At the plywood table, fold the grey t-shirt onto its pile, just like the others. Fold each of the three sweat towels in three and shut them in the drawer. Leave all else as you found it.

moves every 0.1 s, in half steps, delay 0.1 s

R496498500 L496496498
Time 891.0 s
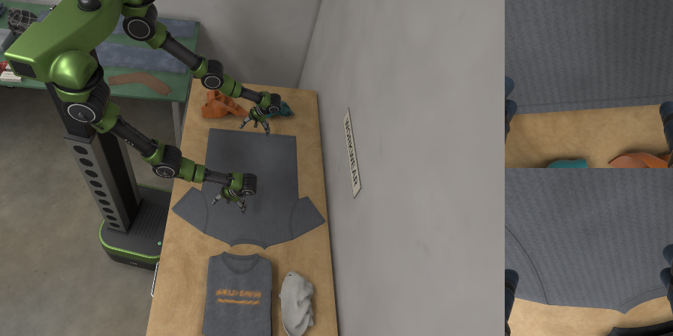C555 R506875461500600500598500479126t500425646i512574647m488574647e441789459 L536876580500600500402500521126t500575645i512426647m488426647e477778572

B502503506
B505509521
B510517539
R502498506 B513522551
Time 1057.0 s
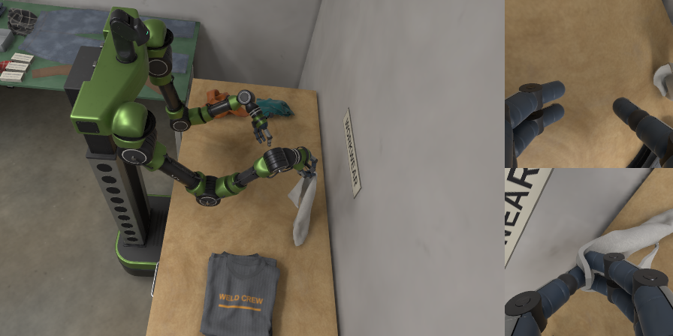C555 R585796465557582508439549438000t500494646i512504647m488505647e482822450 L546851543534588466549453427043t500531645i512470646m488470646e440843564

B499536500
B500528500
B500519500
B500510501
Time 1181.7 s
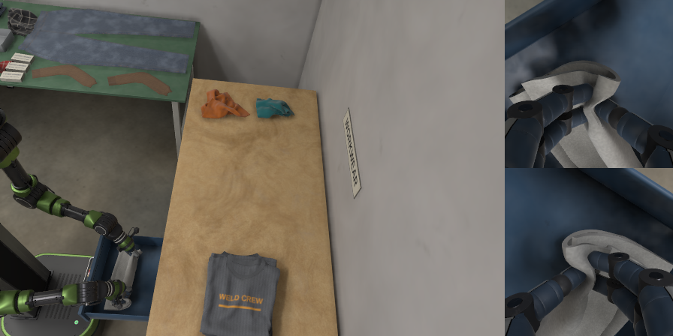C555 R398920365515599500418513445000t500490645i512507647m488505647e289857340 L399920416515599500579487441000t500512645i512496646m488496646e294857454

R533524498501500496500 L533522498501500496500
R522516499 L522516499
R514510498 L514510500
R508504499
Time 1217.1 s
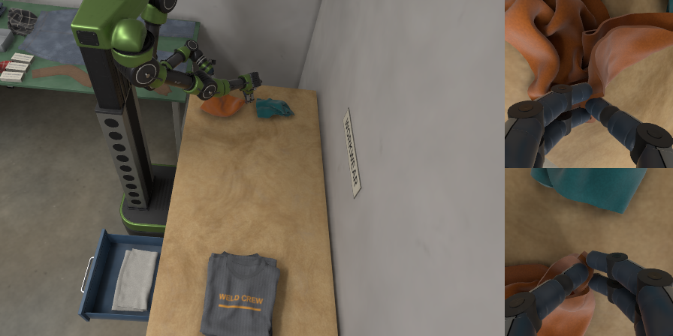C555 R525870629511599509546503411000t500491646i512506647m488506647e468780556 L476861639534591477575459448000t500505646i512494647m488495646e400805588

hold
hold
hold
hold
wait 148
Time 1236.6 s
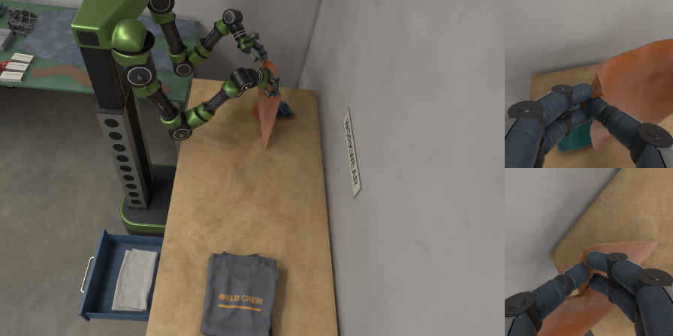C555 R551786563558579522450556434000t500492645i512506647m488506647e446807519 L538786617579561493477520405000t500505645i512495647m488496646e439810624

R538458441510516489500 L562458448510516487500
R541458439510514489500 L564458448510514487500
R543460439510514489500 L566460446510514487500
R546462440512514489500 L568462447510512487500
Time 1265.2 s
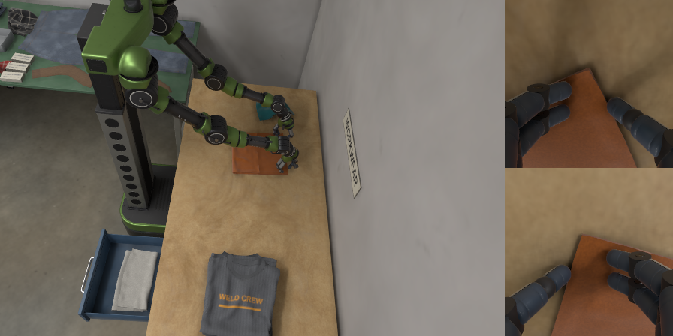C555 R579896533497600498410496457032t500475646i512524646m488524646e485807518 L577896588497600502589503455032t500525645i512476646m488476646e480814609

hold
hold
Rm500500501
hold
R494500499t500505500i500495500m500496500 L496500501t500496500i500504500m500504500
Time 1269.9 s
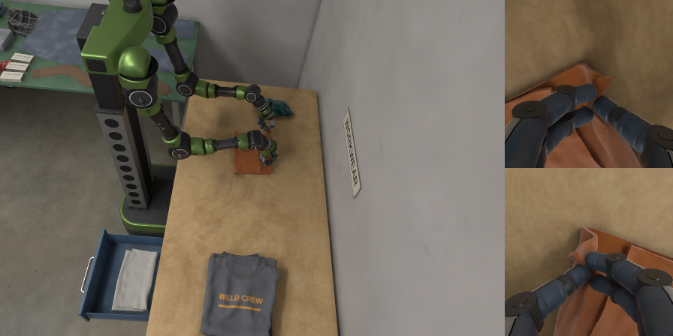C555 R554879531517599500412515454000t500493645i512505646m488507646e445833513 L551879588516599497587484453000t500512645i512498647m488498646e444835615

R442476496500498488500 L441476500496500487500
R442484496500498488500 L441484500496502487500
R442496496500498486500 L442496498496502485500
R442506496500498486500 L442508498496502485500
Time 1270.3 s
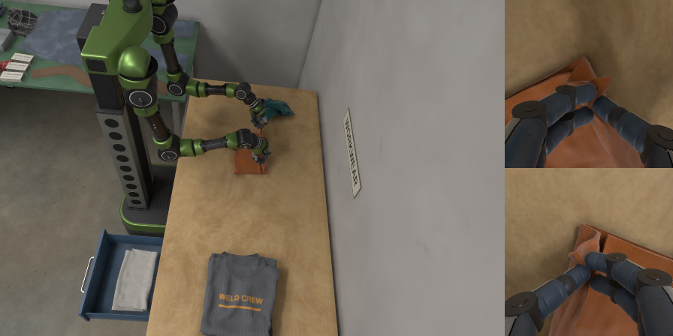C555 R545876530523597500414521453000t500493645i512505646m488507646e433837512 L542876588523597494585477453000t500512645i512498647m488498646e432837617

R440518496500498484500 L442518498496502485500
R440528496500498484500 L441526500496502485500
R442534496500498484500 L441532500496502485500
R444536496500498484500 L443536500496502485500
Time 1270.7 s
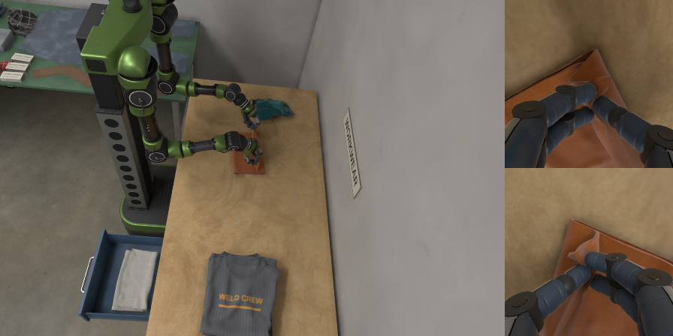C555 R536878530532595500417528452000t500493645i512505646m488507646e420838510 L533878587531595492582469452000t500512645i512498647m488498645e419838620

R444536496500498484500 L446538499496502485500
R446536497500498484500 L446536499496502485500
R448538497498498486500 L448538499496502485500
R450538497498498486500 L450536499496502485500
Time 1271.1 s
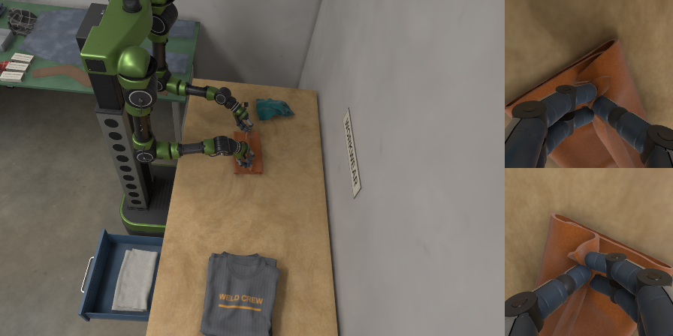C555 R527884529540592501420535451000t500493645i512505646m488507646e407838508 L525884587538592489579462452000t500512645i512498647m488498645e407838623

R456536498500498488500 L456534500496502487500
R462530497499500490500 L464530501495502489500
R474524499 L474522500
R482516498499500496500 L482516500497500496500
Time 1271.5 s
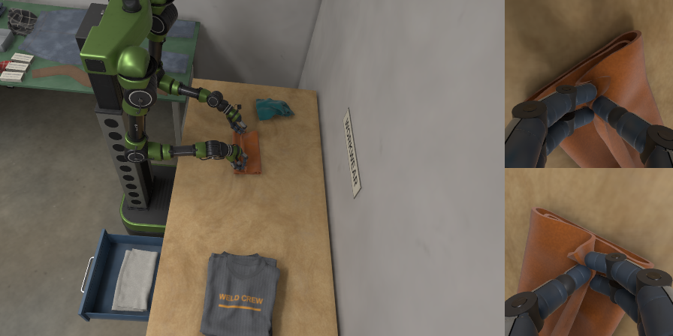C555 R521889529545589501423540451000t500493645i512505646m488507646e398837507 L518889587544589487575455452000t500512645i512498647m488498645e398836625

L490510501
hold
R498502500
hold
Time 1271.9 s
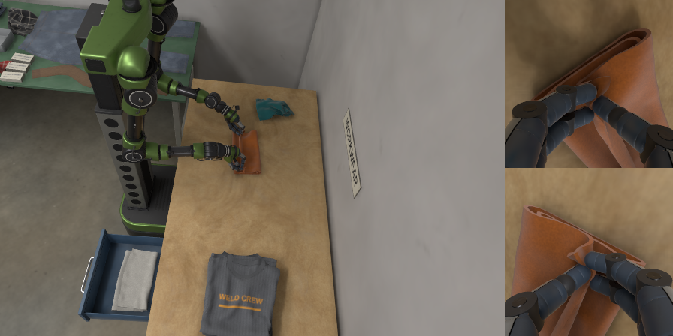C555 R519891529546589501423541450000t500493645i512505646m488507645e395836506 L516890587545588486575454452000t500512645i512498647m488498645e396835626

hold
R494502499 L496500499
R490502501 L494500499
R484502500 L492502501
R482500500 L490502501
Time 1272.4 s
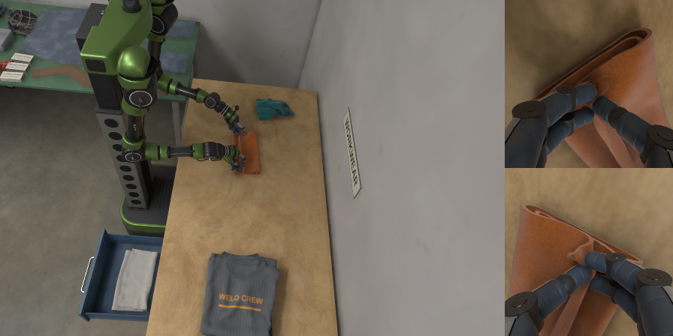C555 R518891529546589501423541450000t500493645i512505646m488507645e395836506 L516890586545588486575454452000t500512645i512498647m488498645e396835626

R482500500 L490502501
R484500500 L490500501
R488500500
R492500499
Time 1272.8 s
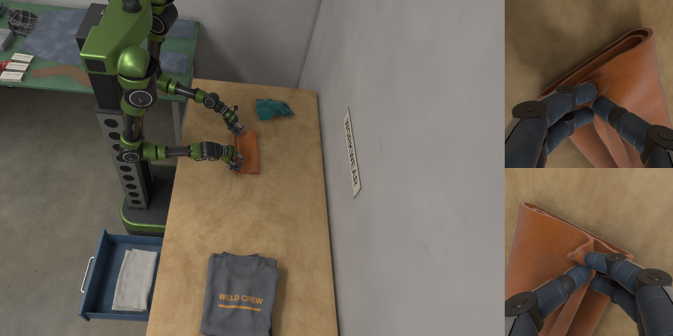C555 R516891529547588501423541450000t500493645i512505646m488507645e392835506 L514891586545588486575454452000t500512645i512498647m488498645e395835627

R496500499
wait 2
R496500499t500523486i500483491m500484492 L496500501t500476487i500518490m500514492
R494498499t500506495i500500497m500499498 L494500501t500492495i500500497m500497498
R492498499t500484500i500518501m500517501 L492498501t500512500i500481500m500479501
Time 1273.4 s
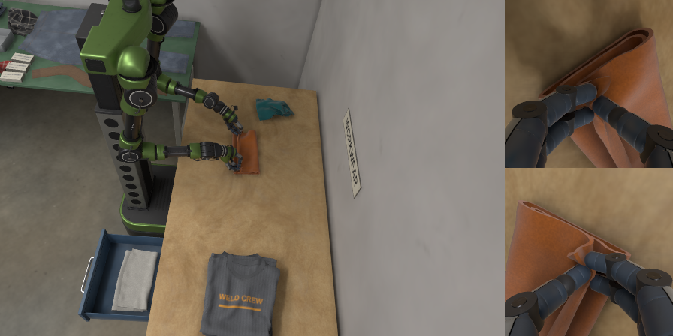C555 R515891529546589501423541450000t500493645i512505646m488507645e392835505 L514891586545588486575454452000t500512645i512498647m488498645e394835627

R492496499t500476501i500523501m500523501 L490496501t500519500i500479500m500475501
R490496501t500474501i500525501m500523501 L490496501t500522501i500474500m500474501
R490496501t500486500i500513500m500512500 L490496501t500512501i500484501m500486501
R490494501t500496500m500504500 L490494501t500504500
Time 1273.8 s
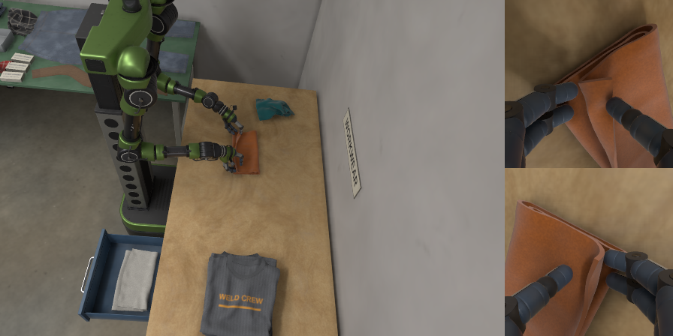C555 R514891529547589501423541450036t500472646i512525647m488526646e391835505 L513891587545588486575454453034t500528645i512478646m488476646e393834628

R490494501 L490494499i500498500m500499500
R490492501 L490490499t500499500
R490490501t500501500 L492490499
R494484499 L494484499
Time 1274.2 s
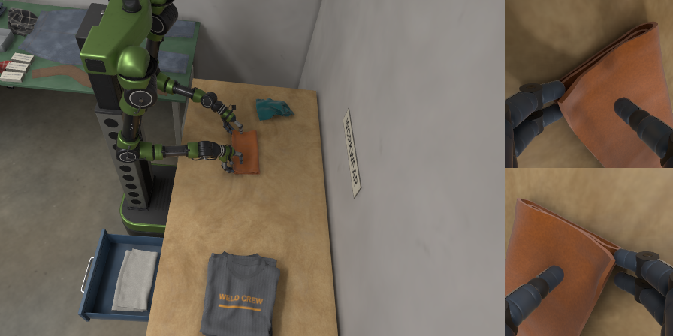C555 R513890529547589501423541450045t500468646i512530646m488530646e389834505 L512890587545588486575454453045t500532645i512470647m488470646e392834628

R496478499 L496480499
R502474500 L500474500
R504470501 L504472501
R510468499 L510468501
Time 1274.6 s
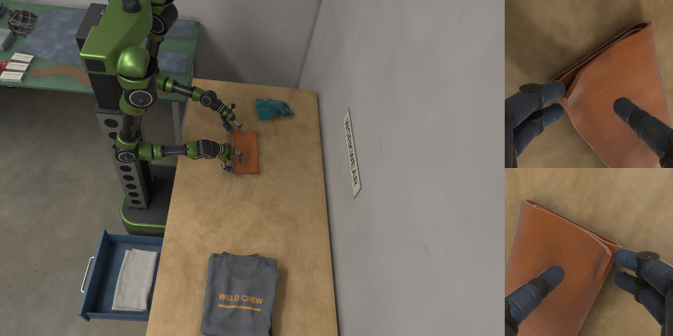C555 R512887529546589501423541450045t500469645i512530646m488530646e388834505 L511887587545588486575454453044t500531645i512470646m488470646e391834629

R512470500 L514470500
R512478500 L512478500
hold
L502494500
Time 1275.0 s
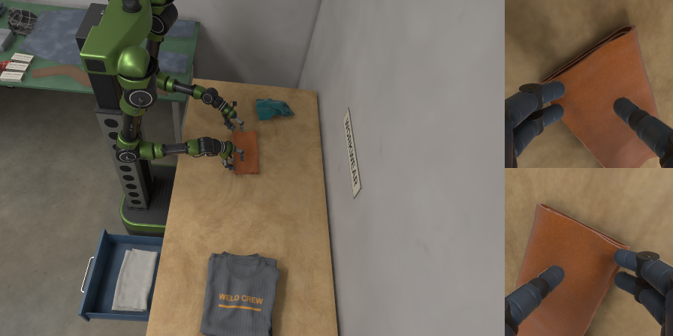C555 R514883529547589501423541450044t500469645i512530646m488530646e389835505 L513883587545588486575454452044t500531645i512470646m488470646e392834628

hold
hold
hold
R504500501500500502500 L504500501502500502500
R512500502499500506500 L512500500503500506500
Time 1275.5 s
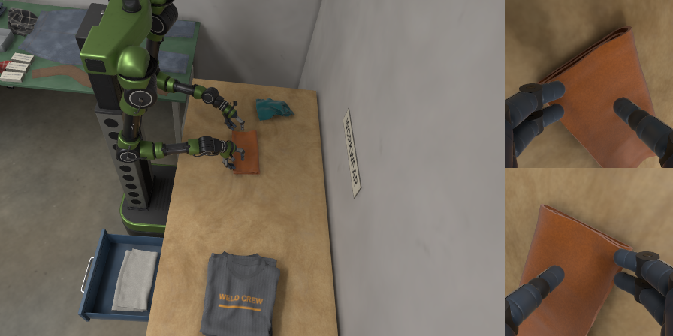C555 R514882529547589501423541450044t500469645i512530646m488530646e390835505 L513882587545588486575454453044t500531645i512470646m488470646e392834628

R526498503498500512500 L527500498504500513500
R538498505498500518500 L539498495506498519500
R548498506497500524500 L547500494507498523500
R552500505497500526500 L549500493509496525500
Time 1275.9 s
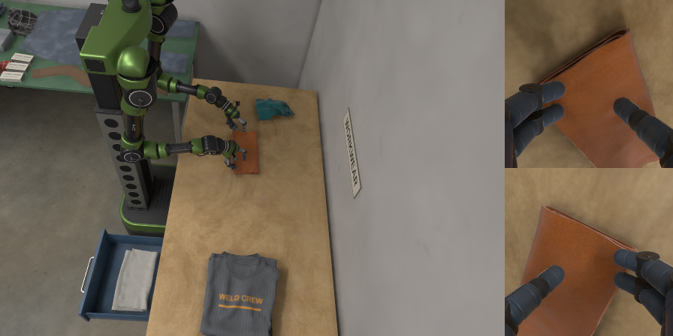C555 R517882529542591500421536450044t500469645i512530646m488530646e395836506 L516882586540591488577459452044t500531645i512470646m488470646e398836626

R550500505496500528500 L549500495508496527500
R548500504496500528500 L547500494508496527500
R546500506496500528500 L545500496508498527500
R544500506496500528500 L541500493508498527500
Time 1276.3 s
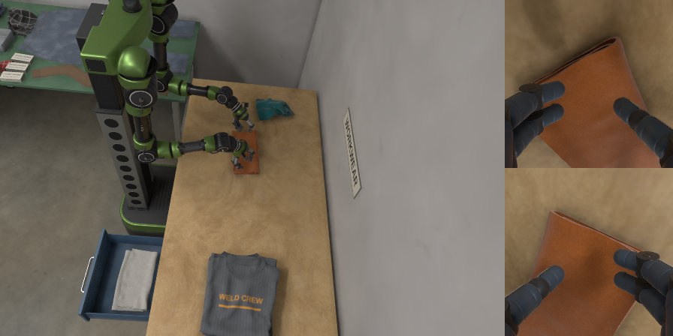C555 R525883530528596498417523449044t500469645i512530646m488530646e410838509 L524883585527596492583473452044t500531645i512470646m488470646e412838622

R541500508495500526500 L539500495508496527500
R539502507495502526500 L537502495510496528500
R537506507495502526500 L535506495511496526500
R535510507496502528500 L533510494511496526500
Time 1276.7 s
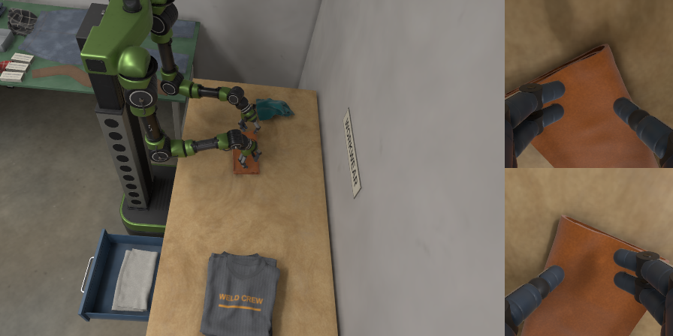C555 R532883531513599495414509449044t500469645i512530646m488530646e425838511 L531883585512599497587488452044t500531645i512470646m488470646e426838618

R535514507496500528500 L531514494509496525500
R533518507496500528500 L531518494508496527500
R531522506497500526500 L529522496509498525500
R527522506497502524500 L525522495509498523500
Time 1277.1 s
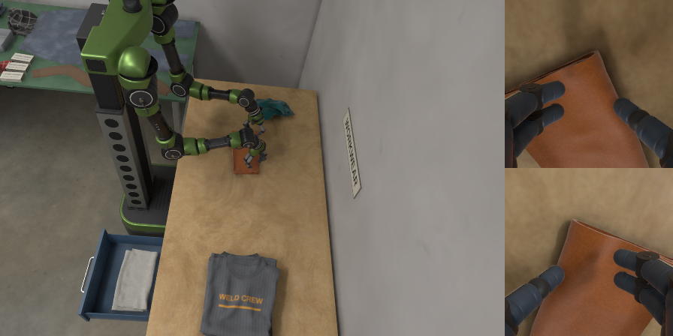C555 R538886532498600493414494450044t500469645i512530646m488530646e439835513 L536886584497600503589504454044t500531645i512470646m488470646e439836614

R520520505497500520500 L519520496508498519500
R514514504498500514500 L510514497506498515500
R506508503499500508500
L500502500
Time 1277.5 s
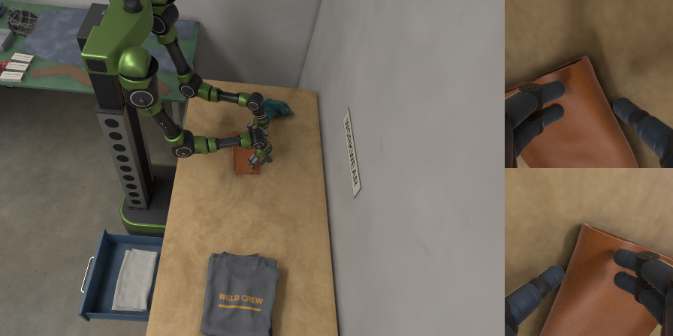C555 R542889533485599491415483450044t500469645i512530646m488530646e449832515 L540889583485599507588517456044t500531645i512470646m488470646e449833611

hold
R498498500
hold
hold
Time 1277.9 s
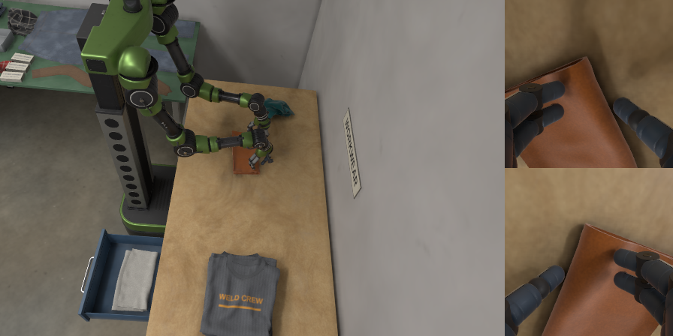C555 R542890533484598491415482450044t500469645i512530646m488530646e450831515 L540890583483598508588519456044t500531645i512470646m488470646e450832611

R498502500 L498502500
R498508500 L498508500
R496512499 L498512500
R496516499 L498516500
R496518499 L498516500
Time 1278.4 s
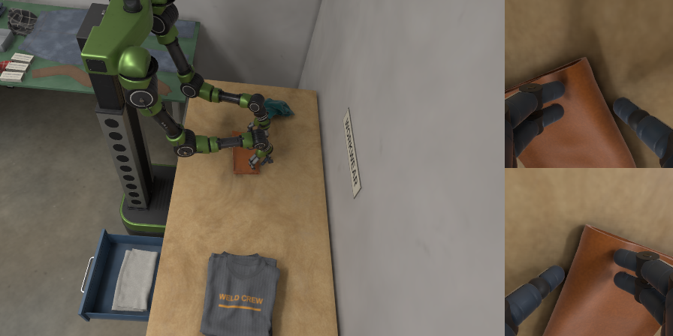C555 R542891533484598491415482450044t500469645i512530646m488530646e450831515 L540891583483598508588519456044t500531645i512470646m488470646e450832611

R498518500 L496518499
R498516502 L496516499
R498512502 L496514501
R498508502 L498508502
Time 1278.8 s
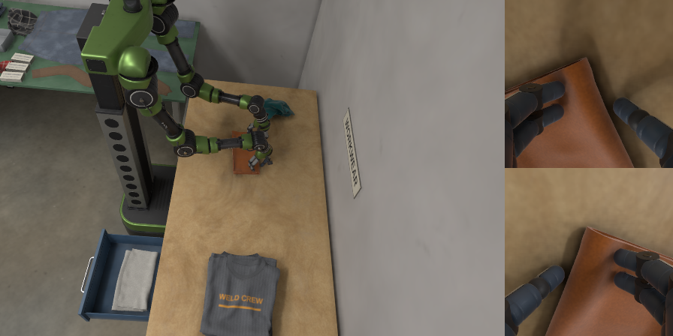C555 R542894533484598491415482450044t500469645i512530646m488530646e450831515 L540894583483598508588519456044t500531645i512470646m488470646e450832611

Ri500499500
R498502500 L498502500
hold
hold
hold
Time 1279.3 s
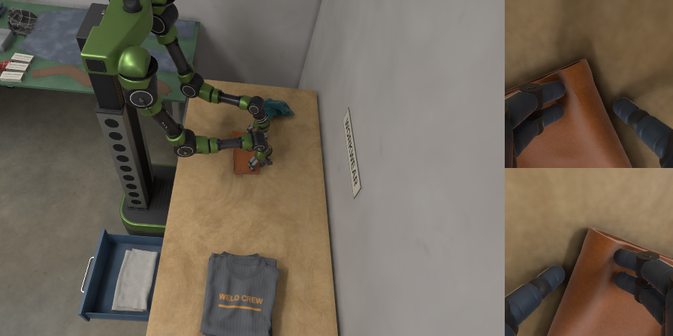C555 R542895533484598491415482450044t500469645i512530646m488530646e450831515 L540895583483598508588519456044t500531645i512471646m488470646e450832611

R496502497t500504500i500496500m500496500 L496500501t500496500i500503500m500504500
R494500497t500505500i500495500 Lt500495500i500504500
R492500497m500495500 L494498503i500504500m500504500
R492500497t500505500i500496500m500496500 L494498503t500495500i500504500m500504500
R492500497t500505500i500496500m500496500 L494498503t500495500i500504500m500504500
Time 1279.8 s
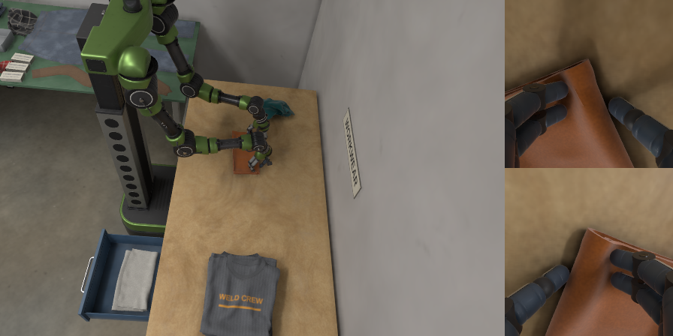C555 R541895533484598491415482450036t500474645i512527646m488526646e450831515 L539895584483598508588519456036t500526645i512474646m488473646e450832611

R492500497t500505500i500496500m500496500 L494498503t500495500i500504500m500504500
R492500497t500505500i500496500m500496500 L494498503t500495500i500504500m500504500
R492500497t500505500i500496500m500496500 L494500503t500495500i500504500m500504500
R492500497t500505500i500496500m500496500 L494500503t500495500i500504500m500504500
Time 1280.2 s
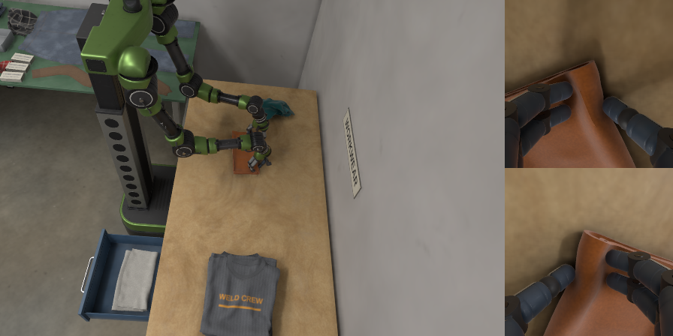C555 R540895532484598491415482450026t500479645i512523646m488522646e449832515 L538895584483598508588519456026t500521645i512478646m488477646e449833611

R492500497t500505500i500496500m500496500 L492500503t500495500i500504500m500505500
R492500497t500505500m500495500 L492500503t500495500i500504500m500505500
Rt500505500i500496501 L492500503t500495500i500504500m500505500
R494500497t500505500m500495500 Lt500495500i500504500m500505500
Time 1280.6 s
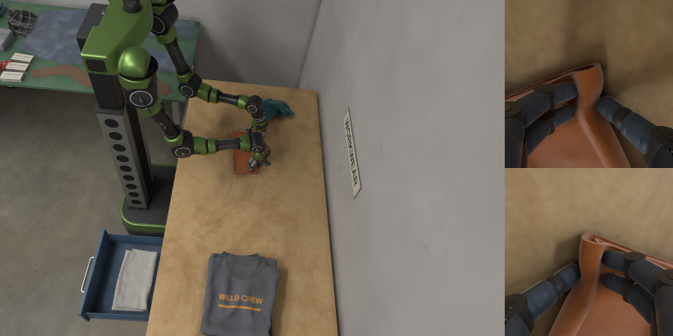C555 R539895532484598491415482450017t500485646i512519646m488518646e448832515 L537895585483598508588519456017t500516646i512482646m488481647e448833612

Rt500505500i500496501m500495500 Lt500494500i500505500m500506500
Rt500506500i500495500m500495500 Lt500494499
R498502500t500506500i500494500m500494500 Lt500493499i500505500m500506499
Rt500502499i500494499m500494499 Lt500498499i500506500m500507499
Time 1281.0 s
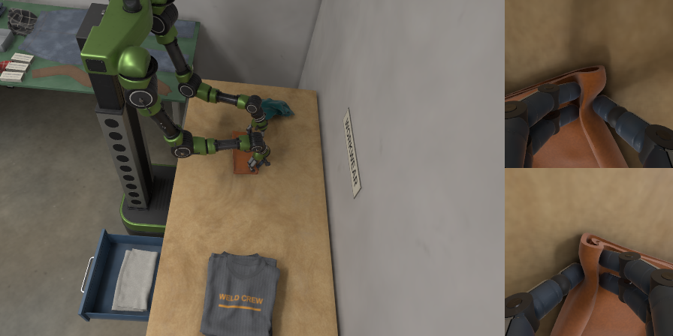C555 R539895531484598491415482450011t500488647i512516647m488515647e448832514 L537895585483598508588518456010t500512646i512484647m488485647e448833612

Ri500493499m500493499 Lm500507499
Ri500493499m500492499 Li500507499m500507499
Li500507499m500507499
Ri500498500m500497499 Li500507499m500507499
Rt500514494i500491496m500489495 Lt500498499i500502499m500507499
Rt500524488i500483492m500481491 Lt500492497i500506497m500507497
Rt500530482i500477488m500476487 Lt500481491i500515493m500515493
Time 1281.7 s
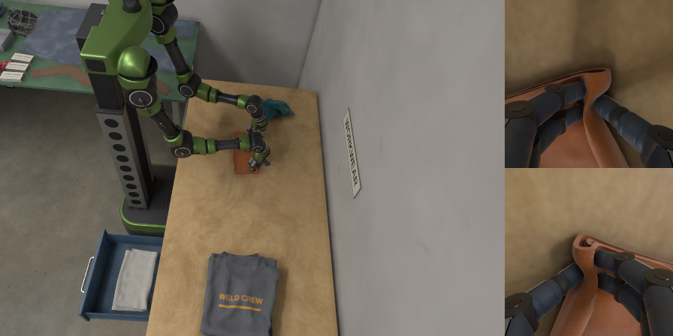C555 R539895531484598491415481450006t500488646i512511647m488511647e448832515 L537895585483598508588519456007t500514646i512489647m488490648e448833612

Rt500528483 Lt500472484i500522489m500522488
Ri500479490 Lt500471483i500523489m500523488
Rt500527484m500477489
R498498500 L498498502
R496494499500500498500 L496494501500500498500
R494484499503500494500 L494484501499502496500
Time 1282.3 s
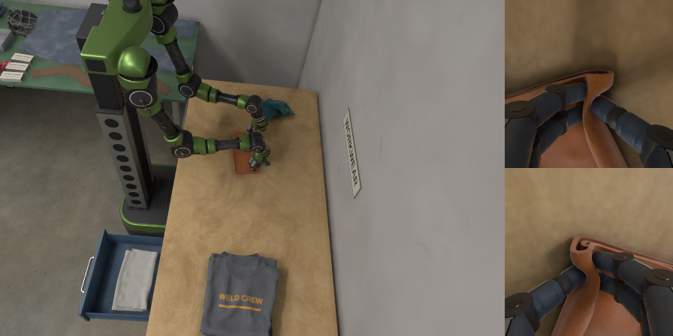C555 R539895531484598491415482450003t500490645i512510646m488511647e448832515 L537894585483598508588519456003t500511645i512491646m488492647e448833612

R490474499503498492500 L490474503497504492500
R484462498505498491500 L486462502495506489500
R482452500506498489500 L483452504494506487500
R480448499506498487500 L481448504494506487500
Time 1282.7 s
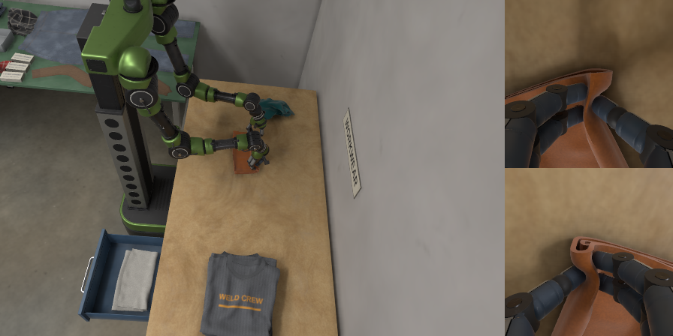C555 R538891531488599493415486449003t500490645i512510646m488510647e444834514 L536890585487599506588514454002t500511645i512491646m488492647e444834613

R480446501506498487500 L481448504496506487500
R478448501506496487500 L481450504496506487500
R478448501504496486500 L481450504498506488500
R476448501504496488500 L479450503498506488500
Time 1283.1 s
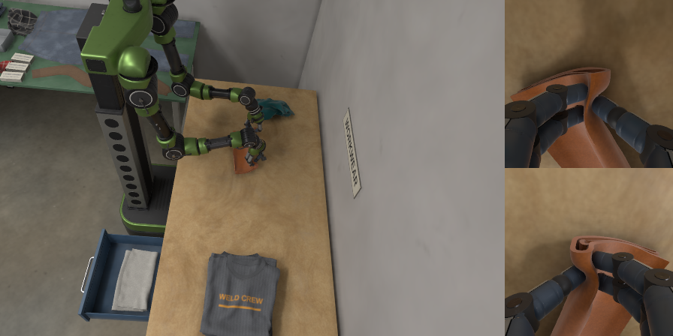C555 R535882532495600496415494448003t500490645i512510646m488510646e438835513 L533882585495600504587506451002t500511645i512491646m488492646e438836614

R476448501504498488500 L479448503498506486500m500521489
R475448503504498488500 L477448503498506486500
R475450503504498486500 L477448505498506486500
R473450504502498486500 L475450505498506488500
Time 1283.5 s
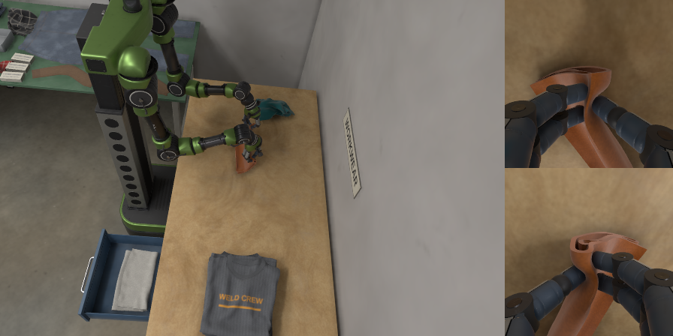C555 R531874532502600498416501446003t500490645i512510646m488510646e432837512 L530874586503600503585499448002t500511645i512492646m488493646e433837616

R471450504502498486500 L475450505498506488500
R471450506502498488500 L475452507498506488500
R471452506502496488500 L475450507498504488500
R471452508502496488500 L475452509498504488500
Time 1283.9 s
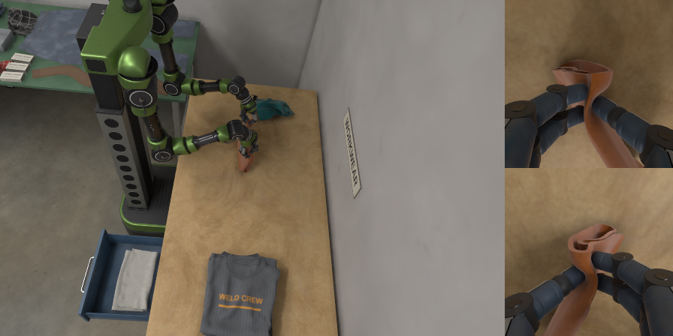C555 R527866533510600499417508445003t500490645i512510645m488510646e426838511 L527866586510600501583492445002t500511645i512492646m488493646e428838617

R469452508502496486500 L475450507500504488500
R469452508500498488500 L473454508500506488500
R469456508500498488500 L475456507500506488500
R473464506499498490500 L477464507499504490500
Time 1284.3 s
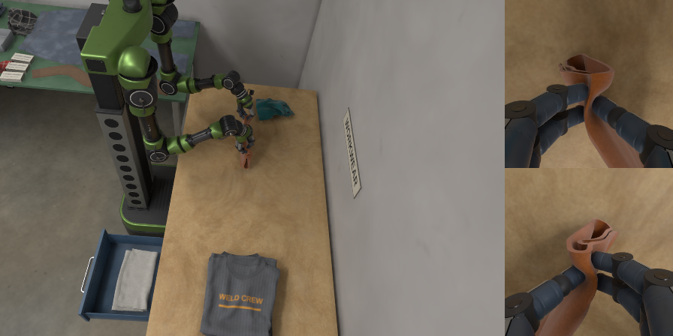C555 R523859534517599500418514444003t500490645i512509645m488510646e420838510 L523858587517599500581486443002t500511645i512492646m488493646e423838619

R479474505 L483472504
R488484502501500496500 L490482503501502496500
R494490501
hold
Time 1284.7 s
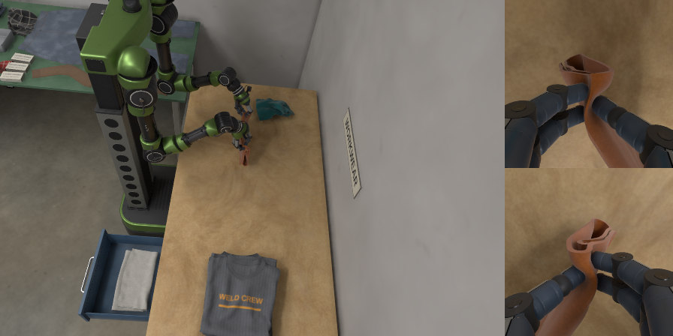C555 R520854535521598500419517443003t500490645i512509645m488510646e417838510 L520854588520598500580483442002t500511645i512492646m488493646e420838620

hold
hold
hold
hold
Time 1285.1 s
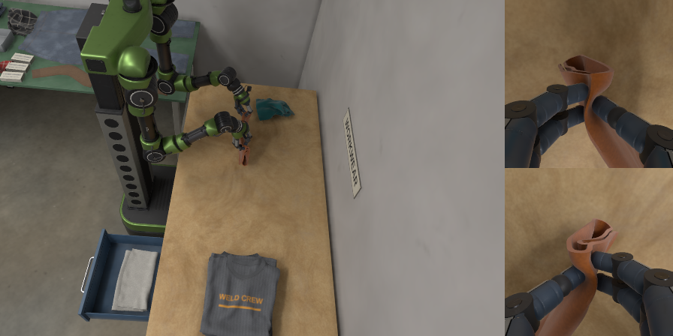C555 R520854535521598500419517444003t500490645i512509645m488510646e417838510 L521854588521598500579483442002t500511645i512492646m488493646e419838620

hold
hold
hold
hold
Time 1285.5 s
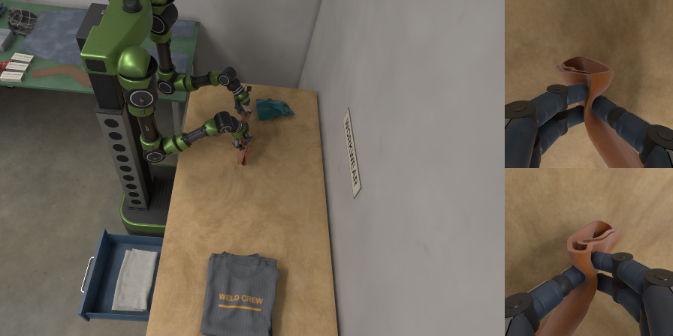C555 R520854535521598500419517444003t500490645i512509645m488510646e417838510 L520854588521598500579483442002t500511645i512492646m488493646e419838620

hold
B496497500
B490492500
B482485501
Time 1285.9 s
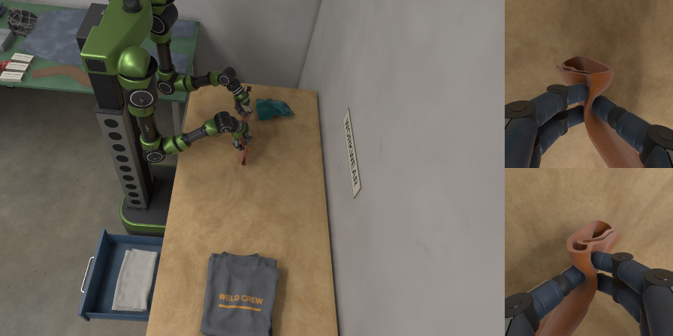C555 R519854535521598500419517444003t500490645i512509645m488510646e416838509 L520854588520598500579483442002t500511645i512492646m488493646e419838619

L491496495500500498500 B476479501
B469474501
B463470501
B458465501
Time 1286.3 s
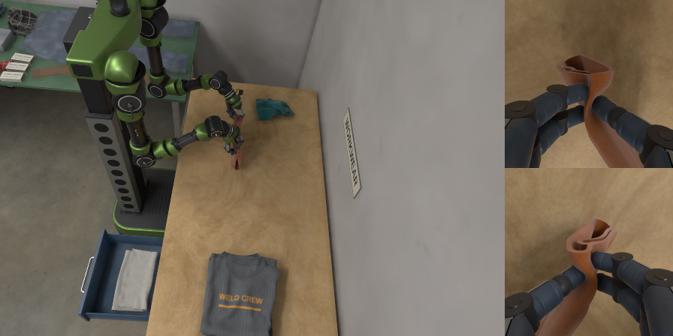C555 R508854526521598500419517443003t500490645i512509645m488510646e406838502 L508854579521598500580483442002t500511645i512492646m488493646e409838612

B454461502
B451458502
B448456502
B445455501
